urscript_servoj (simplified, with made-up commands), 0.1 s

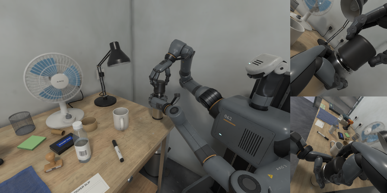R joints 137 136 -78 136 114 -102 32, 318 -378 1115, 0 0 -100, 100 -2 0, 57, tips 16 11 123, 27 82 124, 6 87 124, -15 79 121. L joints 79 6 -73 96 18 -13 147, 309 -406 1023, -62 -78 -8, -78 62 1, 45, tips 16 -8 123, 26 -70 124, 6 -69 125, -15 -75 121. Torso joints 466. Camera 751 221 1377, -44 -79 -43, -88 47 2
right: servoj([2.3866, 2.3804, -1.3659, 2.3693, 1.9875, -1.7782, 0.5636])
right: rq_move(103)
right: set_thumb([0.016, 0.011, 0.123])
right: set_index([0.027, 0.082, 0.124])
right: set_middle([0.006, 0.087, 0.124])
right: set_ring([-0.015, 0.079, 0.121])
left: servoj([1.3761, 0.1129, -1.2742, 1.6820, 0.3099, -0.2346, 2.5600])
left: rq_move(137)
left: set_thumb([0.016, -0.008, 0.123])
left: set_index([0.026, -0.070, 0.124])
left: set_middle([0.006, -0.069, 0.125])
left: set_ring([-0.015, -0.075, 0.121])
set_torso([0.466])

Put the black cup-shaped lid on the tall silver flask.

right: servoj([2.2462, 2.3130, -1.2510, 2.4387, 1.8599, -1.8710, 0.9775])
right: rq_move(142)
right: set_thumb([0.020, 0.050, 0.114])
right: set_index([0.025, 0.061, 0.121])
right: set_middle([0.006, 0.073, 0.122])
right: set_ring([-0.015, 0.074, 0.120])
left: servoj([1.3765, 0.1140, -1.2725, 1.6813, 0.3096, -0.2345, 2.5597])
left: rq_move(176)
left: set_thumb([0.018, -0.038, 0.121])
left: set_index([0.024, -0.047, 0.117])
left: set_middle([0.006, -0.057, 0.120])
left: set_ring([-0.015, -0.068, 0.120])
set_torso([0.465])
